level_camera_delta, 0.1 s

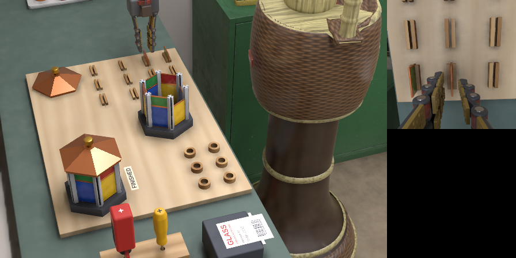R -156 1126 1751, 0 100 -1, -95 0 -32, 22. Base. Camera 2111, 0 65 76, 100 0 0

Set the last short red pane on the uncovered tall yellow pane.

R500503500501501500500 B500500500
